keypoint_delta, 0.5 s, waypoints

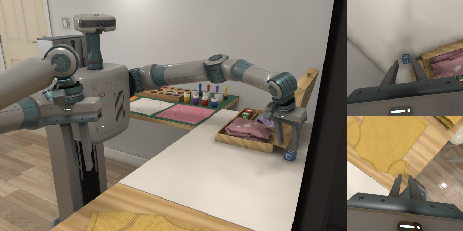R -231 367 671, 7 100 -4, -100 7 2, 24. L 414 471 1008, 29 91 29, -71 0 70, 47. Base. Camera 549, 0 33 94, 100 1 0

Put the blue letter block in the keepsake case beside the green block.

R500500500 L513546513
